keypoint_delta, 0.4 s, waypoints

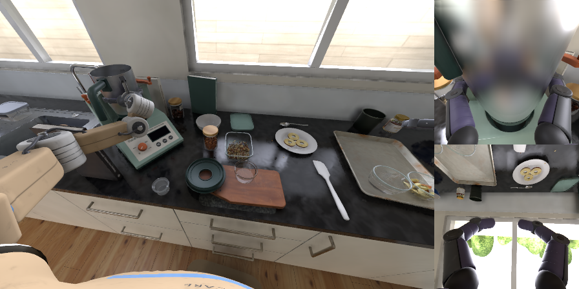R 510 216 292, 20 58 79, -97 0 24, 36, tips 0 -27 130, 0 26 130. L -421 281 624, -67 14 73, 74 -1 67, 126, tips 0 78 144, 0 -72 146. Base. Head 14 43. Camera 560, 0 69 73, 100 0 0

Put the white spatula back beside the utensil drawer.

R500500499496499501505499499t500500500i500500501 L486545511496500497505499506t500465508i500555503 B500500500 E499500
